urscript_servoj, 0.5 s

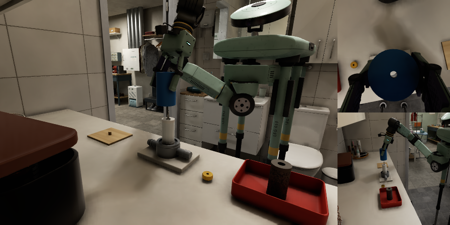R joints 62 116 -55 100 -75 101 51, 707 -26 236, 41 -2 -91, -5 -100 0, 56. Torso joints 602. Base. Camera 1092 362 297, -69 -67 -26, -70 72 0
servoj([1.0759, 2.0277, -0.9642, 1.7390, -1.3112, 1.7651, 0.8854])
rq_move(136)
set_torso([0.602])
set_base([0.000, 0.000, 0.0000])

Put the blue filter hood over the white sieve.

servoj([1.0675, 2.0289, -0.9658, 1.7498, -1.3076, 1.7577, 0.8985])
rq_move(147)
set_base([0.000, 0.000, 0.0001])
